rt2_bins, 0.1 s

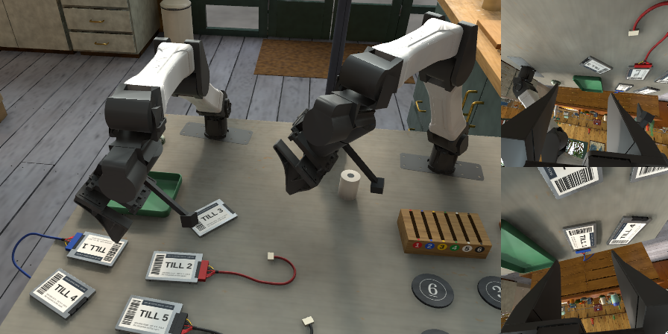R 534 -316 100, 6 -53 -84, 100 6 4, 75. L 389 -17 155, -18 -65 -74, 97 -24 -2, 73. Camera 1034 53 687, -76 -20 -62, -25 97 0

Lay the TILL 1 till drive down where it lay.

1 128 128 128 128 128 128 0 128 128 128 128 128 128 8
